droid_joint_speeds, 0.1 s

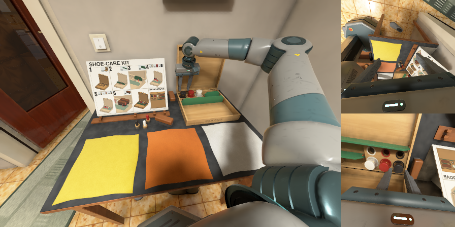R joints 115 52 -112 93 -88 79 -124, 691 -403 92, 25 -8 -97, 30 95 0, 44. L joints 116 60 -86 87 128 -99 -50, 567 337 282, 1 -50 -87, 100 1 0, 128. Torso joints 467. Head -26 41. Camera 130 -36 459, 67 -33 -66, -43 -90 0

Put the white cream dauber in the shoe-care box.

[0.03, 0.02, 0.00, 0.09, 0.00, 0.03, 0.07, 0.66, 0.00, 0.00, 0.00, 0.00, 0.00, 0.00, 0.00, 0.00, 0.000, 0.00, 0.00]
